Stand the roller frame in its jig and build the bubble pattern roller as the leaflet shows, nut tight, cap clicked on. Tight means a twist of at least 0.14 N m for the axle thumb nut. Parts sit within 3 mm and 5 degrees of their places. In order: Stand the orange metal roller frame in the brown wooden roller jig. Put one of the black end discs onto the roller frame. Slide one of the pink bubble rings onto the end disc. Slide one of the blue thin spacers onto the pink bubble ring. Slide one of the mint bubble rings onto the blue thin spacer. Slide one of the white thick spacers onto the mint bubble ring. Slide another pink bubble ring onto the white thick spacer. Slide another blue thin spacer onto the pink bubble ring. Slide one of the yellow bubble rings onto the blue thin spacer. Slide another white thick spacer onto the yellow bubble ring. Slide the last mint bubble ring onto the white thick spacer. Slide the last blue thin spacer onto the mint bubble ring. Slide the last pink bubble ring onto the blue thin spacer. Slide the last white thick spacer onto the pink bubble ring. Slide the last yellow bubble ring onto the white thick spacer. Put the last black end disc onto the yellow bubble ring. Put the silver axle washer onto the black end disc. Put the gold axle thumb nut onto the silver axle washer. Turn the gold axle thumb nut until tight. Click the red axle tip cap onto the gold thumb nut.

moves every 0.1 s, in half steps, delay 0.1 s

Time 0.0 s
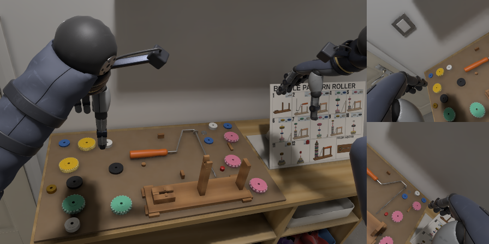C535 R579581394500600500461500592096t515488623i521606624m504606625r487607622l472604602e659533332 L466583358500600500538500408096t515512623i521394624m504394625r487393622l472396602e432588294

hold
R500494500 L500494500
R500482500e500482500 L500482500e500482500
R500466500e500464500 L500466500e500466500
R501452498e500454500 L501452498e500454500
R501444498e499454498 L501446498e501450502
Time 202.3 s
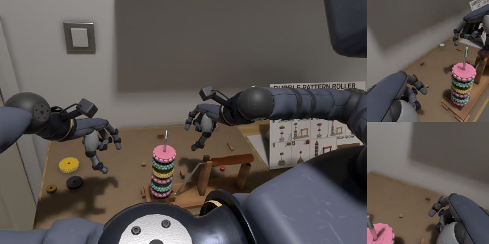C535 R518615395460592495483498598044t515506620i515587621m506544574r490540566l479540559e618582397 L469615369544589491481500402045t515494621i515413622m506457574r490460566l479461559e416566275

R540544586500536500500
R540544587502536500500
R540544586502536502500
R540544586502536502500e512516492
R540544586502536502500e503512495
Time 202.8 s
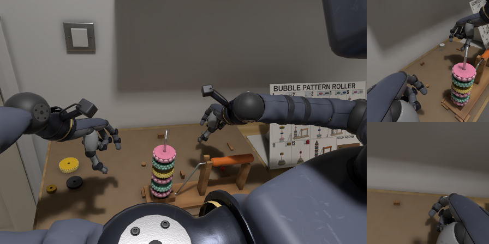C535 R528627419459591508516498599044t515506620i515587621m506544574r490540566l479540559e625588395 L469615369544589491481500402045t515494621i515413622m506457574r490460566l479461559e416567275

R538544585502536502500e499514496
R538544585502538502500
R538544585502538502500
R538544585502536502500
R538544585500536502500
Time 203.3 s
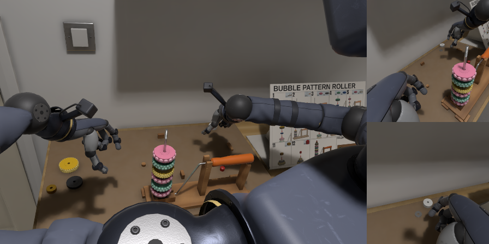C535 R539639442462590522548499588044t515506620i515587621m506544574r490540566l479540559e624593393 L469615369544589491481500402045t515494621i515413622m506457574r490460566l479461559e416566275

R538542585502536502500e467510504
R538542585502536502500
R536540585502536502500
R529534567500528502500
R520522545502520500500
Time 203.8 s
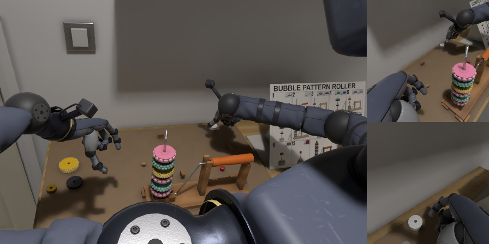C535 R549650466469589533574500568044t515506620i515587621m506544574r490540566l479540559e615597394 L469615369544589491481500402045t515494621i515413622m506457574r490460566l479461559e416566275

R510510522
hold
hold
hold
R497512505t500502498i500497494
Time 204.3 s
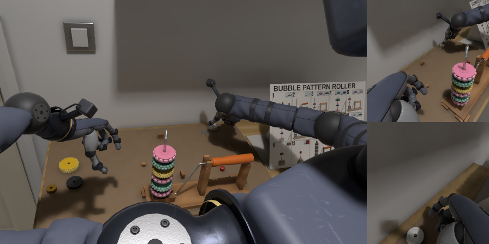C535 R552654472472589536579500561044t515506620i515587621m506544574r490540566l479540559e610598394 L469615369544589491481500402045t515494621i515413622m506457574r490460566l479461559e416566275

R494524511t501508490i501489486
R490530510t501510491i500494495
R490528510t500505498i500498502m500500499r500500499l500500499
R492528511t500501495i500498496m500499500r501500500l500499500
R492526511t501501494i501498493m500500501
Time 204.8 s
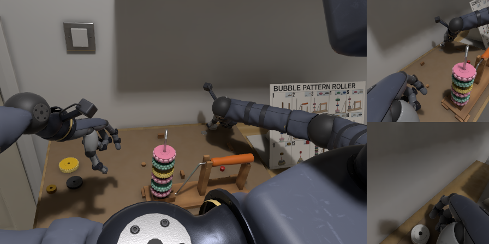C535 R550659474472589536579500561031t515515612i515580614m506544574r490540566l479540559e606600393 L469615369544589491481500402045t515494621i515413622m506457574r490460566l479461559e416566275

R492522509m500500501l500500501
R495518507t500499500
R495514505t500501499i500499500r499500500
R497512505
hold
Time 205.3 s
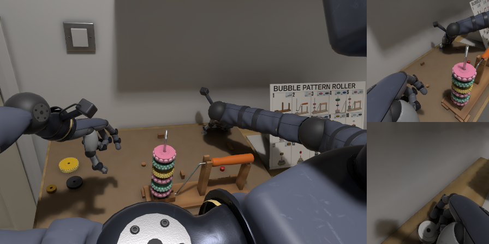C535 R548665477472589536579500561029t516516608i516577608m506544575r490540566l478539560e600602392 L469615369544589491481500402045t515494621i515413622m506457574r490460566l479461559e416566275

R500502500
hold
hold
hold
Rt500504500i500496500
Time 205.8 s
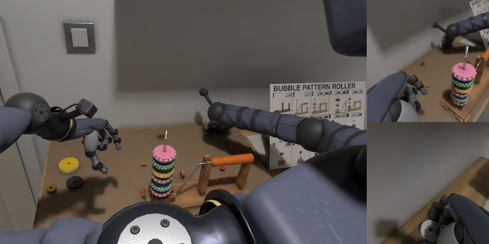C535 R548666477472589536579500561027t516517606i516576608m506544575r490540566l478539560e599602391 L469615369544589491481500402045t515494621i515413622m506457574r490460566l479461559e416566275

Rt500505500i500495500
Ri501495500
R500500498i501495500
Rt500499500i500495500
Rt500497500i500499500
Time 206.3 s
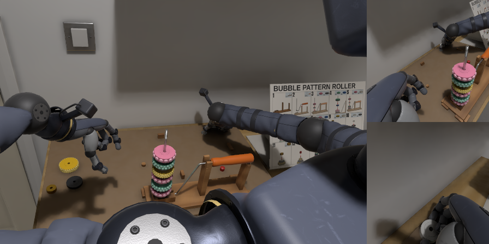C535 R548666477472589536579500561020t516522607i517570608m506544575r490540566l478539560e599602391 L469615369545589491481500402045t515494621i515413622m506457574r490460566l479461559e416566275

Rt500502499i500497498m500500499r500501499l501500499
Rt500507498i501493497m500500497r500500497l501500497
Rt501511498i502490496
Rt501509498m500500497r500500497l501500497
R500500500t501512497i502488496m500500497r500500497l501500498
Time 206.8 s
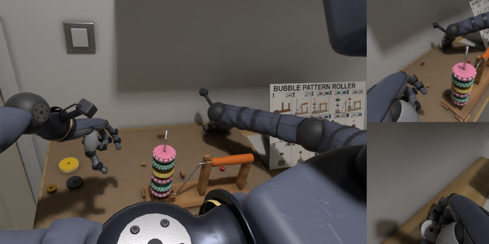C535 R548666477472589536579500561018t516522606i517568607m506544572r490540563l479539557e599602391 L469615369545589491481500402045t515494621i515413622m506457574r490460566l479461559e416566275

Rt501512496m500500497l500500498
R500498500t501512496i502487495m500500497r500500497l500500498
R500482500i502486494m500500497l500500498e507486507
R500464500m500500497r500501497l500501498
R499442494500498500500m500500497l500501498
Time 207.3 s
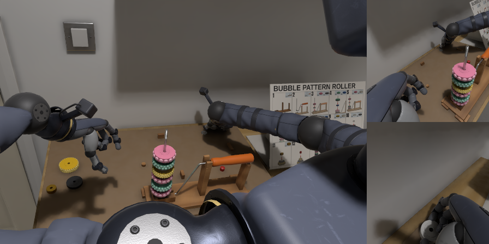C535 R548663477472589536579500561017t517523607i517568608m506544567r490540559l479540554e599601392 L469615369545589491481500402045t515494621i515413622m506457574r490460566l479461559e416566275

R494430480498492500500m500500497r500501498l500501498
R484430458498480500500
R475440440500470500500t500512495m500501498r500501499l500501499
R471448429500464500500e563480502
R470452427500464500500e555478501
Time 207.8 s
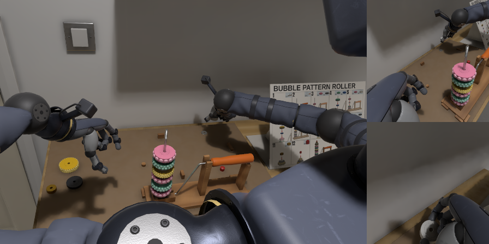C535 R544647467467589531568499573018t517523607i517568608m506544563r490541557l478541551e611596394 L469615369545589491481500402045t515494621i515413622m506457574r490460566l479461559e416566275

R468452426498464502500r500502499e547480499
R468454426498462502500e541482498
R468454426500462500500e535480499
R468454426500462500500
R468452426498464500500
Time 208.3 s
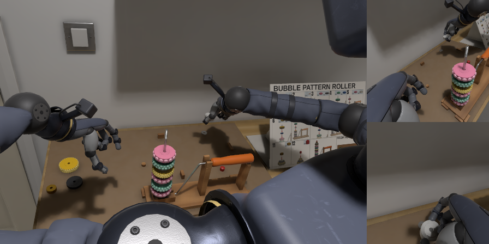C535 R535634446459589519540499591018t517523607i517568608m506545563r490543556l478542551e623591394 L469615369545589491481500402045t515494621i515413622m506457574r490460566l479461559e416566275

R468452426498464500500
R467452428500462500500
R467452428500462502500
R469452429498464502500e507474504
R468452426498464500500e501472506
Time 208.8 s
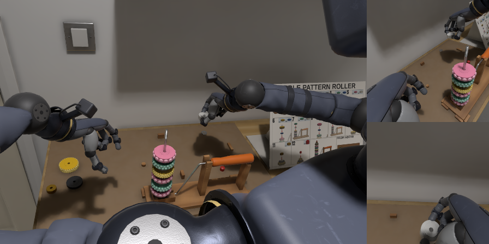C535 R527622426455589504508500600018t517523607i517568608m506545563r490543556l478542551e627586394 L469615369545589491481500402045t515494621i515413622m506457574r490460566l479461559e416566275

R468452426500464500500e499476506
R466452426500462500500e493476507
R467452428500462500500
R467452428500464500500
R467452428498464500500
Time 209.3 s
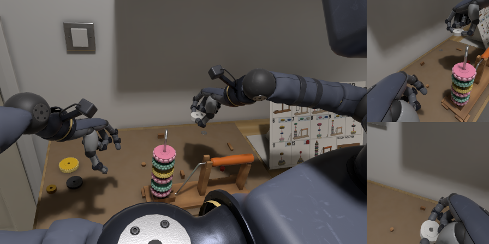C535 R518609406456589489474499597018t517523607i517568608m506545563r490543556l478542551e626579396 L469615369545589491481500402045t515494621i515413622m506457574r490460566l479461559e416567275

R466454426498464500500
R462454425500464502500
R461458429500466502500
R462474445500478500500e460480508
R464492464498490500500e458486506
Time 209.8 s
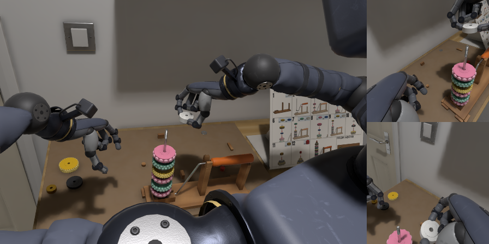C535 R509597387461589476446499584018t517523607i517568608m506545563r490543556l478542551e619574398 L469615369544589491481500402045t515494621i515413622m506457574r490460566l479461559e416567275

R477500483
R493502495
hold
hold
hold
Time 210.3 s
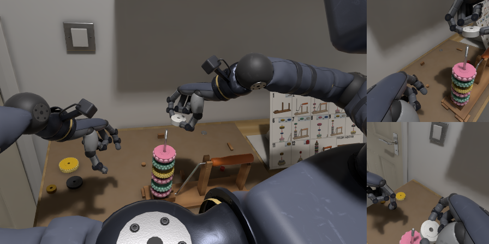C535 R505597383462589474444500583018t517523607i517568608m506545563r490543556l478542551e613572399 L469615369545589491481500402045t515494621i515413622m506457574r490460566l479461559e416566275

R489500492509500504500
R477500483517500505500
R473504480519500506500
R475506483515500505500
R482508486509500504500
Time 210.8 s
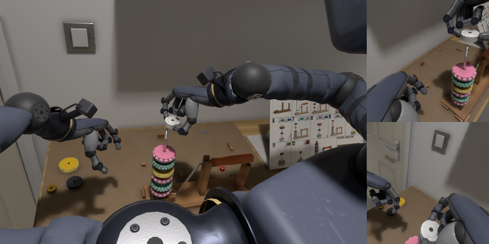C535 R501598380459590484444489582018t517523607i517568608m506545563r490543556l478542551e609573399 L469615369545589491481500402045t515494621i515413622m506457574r490460566l479461559e416566275

R489508492
R495506497
R498506500
R500506500t499512495r499500500
R500508498
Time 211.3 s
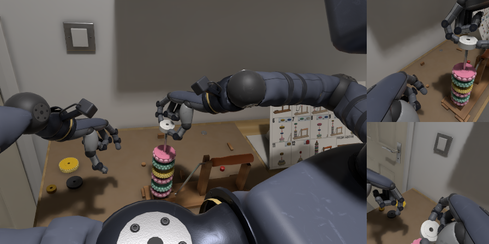C535 R499599379458590486444486582018t517524607i517568608m506545563r490543556l478542551e605574399 L469615369544589491481500402045t515494621i515413622m506457574r490460566l479461559e416566275

R500510500
R502512500
hold
R502504502
hold
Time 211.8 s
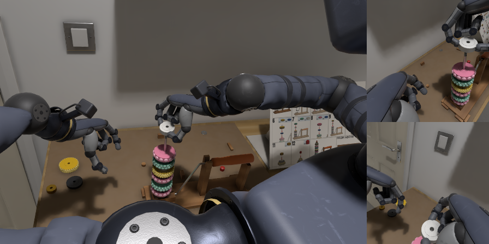C535 R499601379458590486444486582017t516524606i517568608m506545563r490543556l478542551e605576399 L469615369545589491481500402045t515494621i515413622m506457574r490460566l479461559e416566275

hold
hold
hold
R500510500
R502520498
R502524498
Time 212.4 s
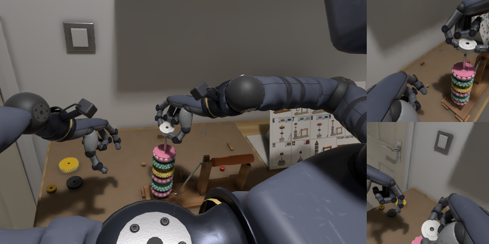C535 R498603379458590486444486582017t516524606i517568608m506545563r490543556l478542551e606576399 L469615369545589491481500402045t515494621i515413622m506457574r490460566l479461559e416566275

R502524498
R502524500e500508498
R500518500
hold
hold
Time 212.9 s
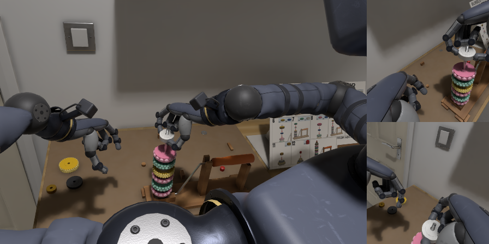C535 R499607379458590487444486582016t517525606i517567608m506545563r490543556l478542551e606579399 L469615369544589491481500402045t515494621i515413622m506457574r490460566l479461559e416566275

hold
hold
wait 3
R500502502493500495500t499510497
R499494504485500491500
R497490504489500494500
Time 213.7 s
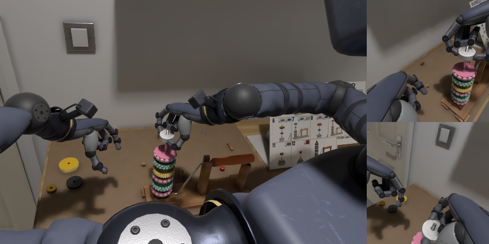C535 R499607379460590484444490582016t517525606i517567608m506545563r490543556l478542551e606579399 L469615369544589491481500402045t515494621i515413622m506457574r490460566l479461559e416566275

R500488500496500497500
R500492498
hold
hold
hold
R500494502493500496500
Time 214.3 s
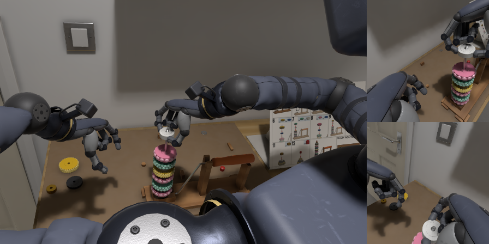C535 R499605379462590481444494583016t516525607i517567608m506545563r490543556l478542551e605577399 L469615369544589491481500402045t515494621i515413622m506457574r490460566l479461559e416566275

R500490502485500491500
R500500502
R500516502496500497500
R500522500
R500516500
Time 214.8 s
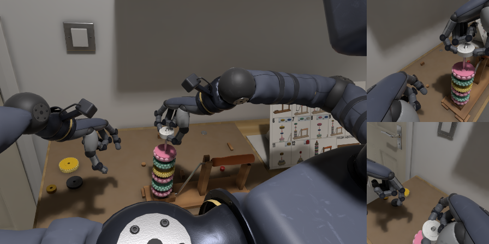C535 R499606379466591475444502583016t516525607i517567608m506545563r490543556l478542551e604576399 L469615369545589491481500402045t515494621i515413622m506457574r490460566l479461559e416566275

R500510500
hold
hold
hold
R500510500502500500500t500508497i502488494
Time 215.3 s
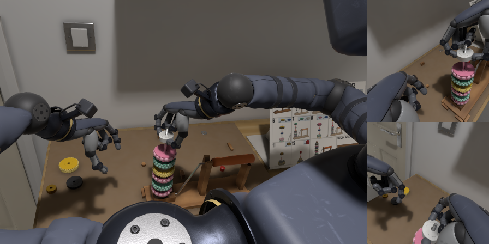C535 R499608379466591475444502583016t516525607i517567608m506545563r490543556l478542551e604578399 L469615369545589491481500402045t515494621i515413622m506457574r490460566l479461559e416566275

R500522498505500503500t500507497i502489495
R500530498505500505500e507516497
R502530498505500505500t500506498i502490496
R502528498505500503500
R502526498505500503500t501505498i502491496
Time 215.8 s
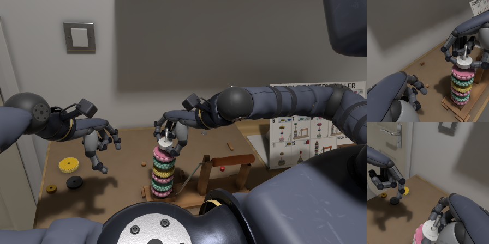C535 R499614379463590478444497583016t516525607i517567608m506545563r490543556l478542551e606581399 L469615369545589491481500402045t515494621i515413622m506457574r490460566l479461559e416566275

R500516500
R500506500502500500500i501491496
Rt500505498
hold
hold
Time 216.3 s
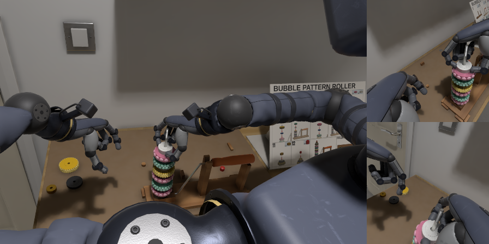C535 R499617379462590481444494583016t517525607i517567608m506545563r490543556l478542551e606584398 L469615369544589491481500402045t515494621i515413622m506457574r490460566l479461559e416566275

hold
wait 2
Rt500503499i501494498 L483512513t500501501i500499501
Rt500501500i500498500 L464526529
Rt500499500i500501500 L444542546500498500500t500501501i500499501
R502500502t500498500i500502500 L430550555
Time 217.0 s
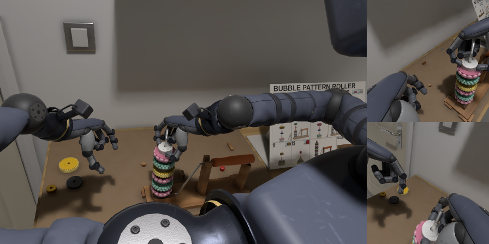C535 R499617379462590481444494583017t517524607i517568608m506545563r490543556l478542551e606584398 L466618372545589491481500402046t515495622i515412623m506457574r490460566l479461559e416567277

R509492508t499496499i500503499 L423554560500496500500
R520482514t499495500i499505500m500500501 L423554560
R538466524t499494500i499506500m500499505r500499502l500500503 L425554560e507520558
R556456534t500498500i499504500m500498507r500498506l500499504 L427554561502496500500e510520563
R572460537498500502500m500499507r500499504l501498506 L426554563
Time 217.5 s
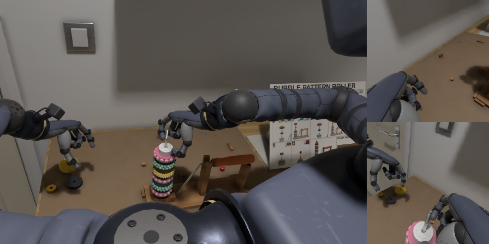C535 R503613382462591481444494583026t516518607i516574608m506544564r490543556l478542552e611581398 L446632387545589492483499401046t515495622i515411623m506457574r490460566l479461559e417572291

R581470533496500501500m500500506r501497504e593472484 L425554560500496502500
R587484524492500498500m500501504r501498504l500500502 L425552560
R589492516492500498500m500500503l500500502 L427550557502496502500
R573498511492500498500r500500502 L442542545
R554500507m500500501r499501502l501499502 L457530532
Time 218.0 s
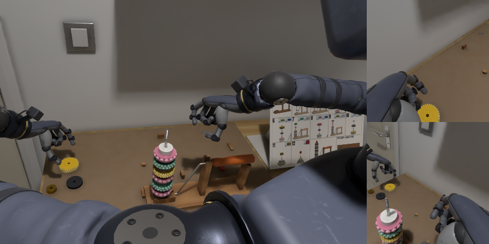C535 R524607389462590477444498583026t516518606i516576608m506544573r491539564l478540558e636575393 L426646403545589493486500401046t515495622i515411623m506457574r490460566l479461559e423582311

R528500504 L476516518
hold
hold
hold
L511518498
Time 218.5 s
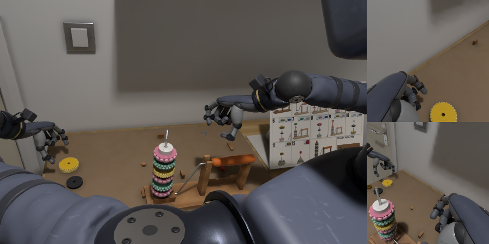C535 R531607390462589475444500583026t516518606i516576608m506543574r490540566l479539560e643575390 L420650407545589494486500401046t515495622i515411623m506457574r490460566l479461559e429586321

R502500500 L521538498
L525550497
L523546496
L519536496e504512501
L513524498
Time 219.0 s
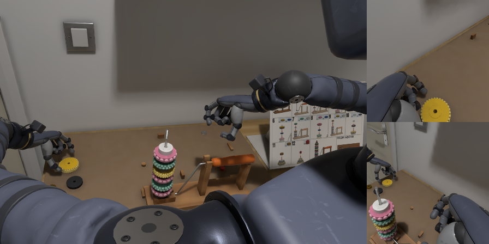C535 R531607390463589475444500583026t516518606i516576608m506543574r490540566l479539560e643575390 L425659407545589494486500401046t515495622i515411623m506457574r490460566l479461559e430591320

L504510499500498500500
hold
hold
hold
hold
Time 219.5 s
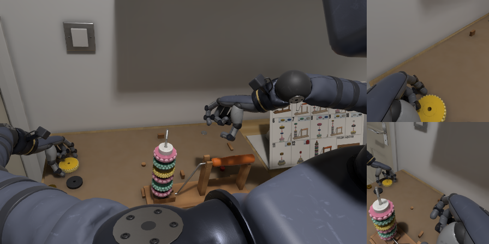C535 R531607390463589475444500583026t516518606i516576608m506543574r490540566l479539560e644575390 L426662406545589494487500401046t515495622i515411623m506457574r490460566l479461559e430591320

L504508501t500498498i500504495
L508516500t500495493i500505493
Li500504492
Lt498494491i500504492
Lt499494492i501504493
L502500500t500494493i501504494
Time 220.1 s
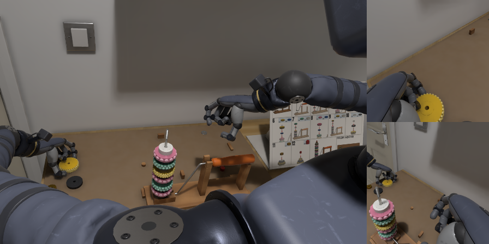C535 R531607390463589475444500583026t516518606i516576608m506543574r490540566l479539560e644575390 L427664406545589494487500401038t516490615i515418614m506457574r490460566l479461559e431592320

L502482500t500497501i500503501m500500499
L500460498t500493503i501510502m500500497r500500498l500500498
L507436495t501487502i502516500r500500497
L520422492t501485499i502516497m500500497r500500497l501500497
L540418484500502500500t501484496i502515495m500500497r500500497e465444452
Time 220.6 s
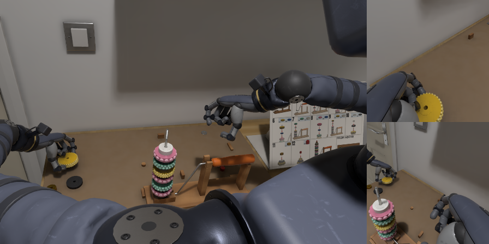C535 R531607390463589475444500583026t516518606i516576608m506543574r490540566l479539560e644575390 L428657406545589494487500401034t515488613i515420613m506457572r490460564l478461558e427588316

L560422473t501484496m500500497r500500497l501499498e467442451
L571424469500502498500i502514496m500500497r500500497l500499498e472446445
L576424468500504498500m500500497r500500497l500500498
L576426468m500500497l500500498
L575424470m500500497r500499498l500499498
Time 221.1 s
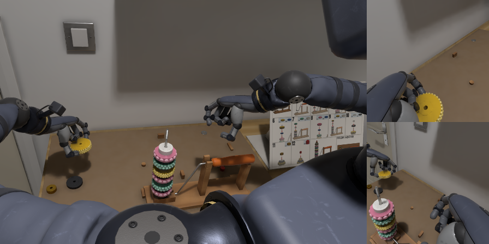C535 R531607390463589475444500583026t516518606i516576608m506543574r490540566l479539560e644575390 L443636400545589494485500401034t515487612i515420612m506457567r490460559l479460554e419574303

L576426468498502500500
L578424469498504500500m500499498r500499498l500499498
L576426468e496466479
L576426468e499462485
L576426468500502498500m500499499r499498499
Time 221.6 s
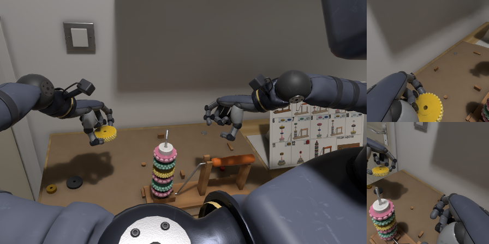C535 R531607390463589475444500583026t516518606i516576608m506543574r490540566l479539560e643575390 L464616392544589492483500401034t515487612i515420612m506456564r491459557l478459551e417565295

L576426468500504498500
L578428469
L575434470
L566458478500502500500
L552486486
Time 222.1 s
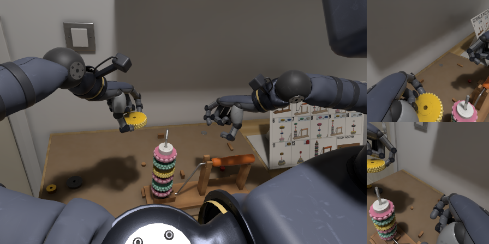C535 R531607390463589475444500583026t516518606i516576608m506543574r490540566l479539560e644575390 L484597383545589492482500402034t515487612i515420612m506455563r490457556l478458551e418557294

L530500494
hold
hold
hold
L519500496505500505500
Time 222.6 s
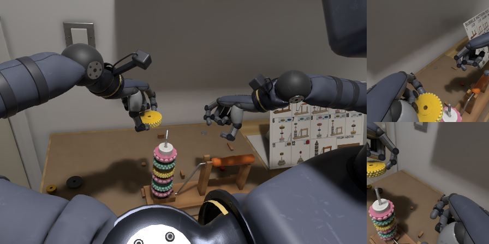C535 R531607390463589475444500583026t516518606i516576608m506543574r490540566l479539560e644575390 L491596382545589492481500402034t515487612i515420612m506455563r490457556l478458551e418555296

L540500492511500508500e506480511
L549502489510500510500
L543506490509500508500
L530508494505500505500
L517506495
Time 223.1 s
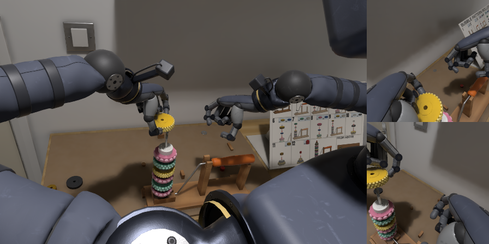C535 R531607390463589475444500583026t516518606i516576608m506543574r490540566l479539560e644575390 L499596380539592498481506402034t515487612i515420612m506455563r490457556l478458551e420552299

L509506498
L504506499t502485498
L502508498
L500508500
L498508500
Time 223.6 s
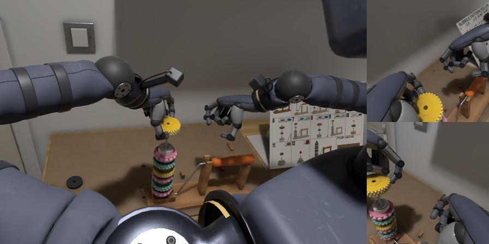C535 R531607390463589475444500583026t516518606i516576608m506543574r490540566l479539560e643575390 L502598380538592498481506402035t516487612i515420612m506455563r490457556l478458551e420552301

L498508500
hold
hold
hold
L500508500
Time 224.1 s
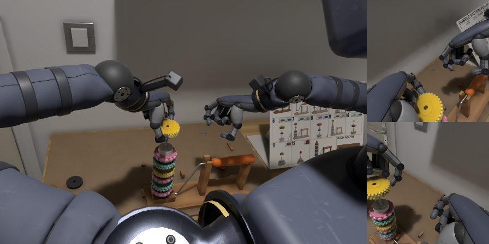C535 R531607390463589475444500583026t516518606i516576608m506543574r490540566l479539560e643575390 L502600379538592498481506402035t516487612i515420612m506455563r490457556l478458551e420552301

L500520498
L500524498
L500524498
L498520498
L498516498
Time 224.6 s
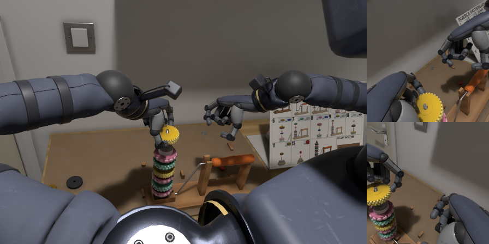C535 R531607390463589475444500583026t516518606i516576608m506543574r490540566l479539560e644575390 L502605379538592498481506402035t516487612i515420612m506455563r490457556l478458551e420554301

L500510500
hold
hold
hold
L498510500498500500500t501486498i502513497
L498520500494500501500t501488498i502511497
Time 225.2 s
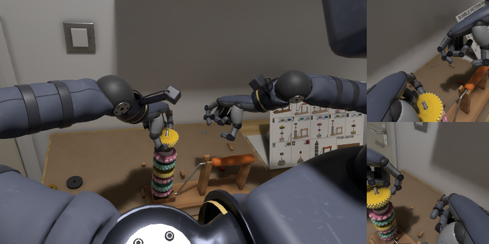C535 R531607390463589475444500583026t516518606i516576608m506543574r490540566l479539560e644575390 L502607379538592498481506402035t516487612i515420612m506455563r490457556l478458551e420555301

L498526502492500500500t500489498i501510497
L498526502492500500500t500490499
L498516502i501509498
Lt500491499
hold
